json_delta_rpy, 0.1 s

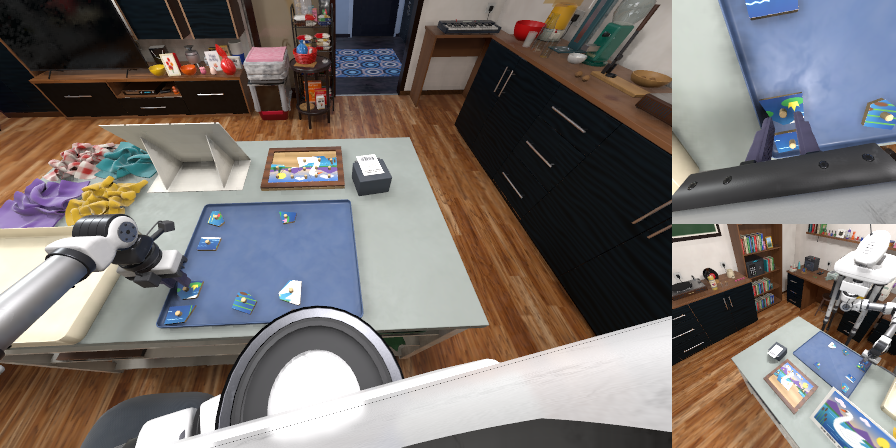R 551 334 60, 0 0 -100, -13 -99 0, 28. Base. Camera 242 -16 611, 59 -13 -80, -21 -98 0

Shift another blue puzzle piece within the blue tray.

{"arm": {"grip": 0.23}}
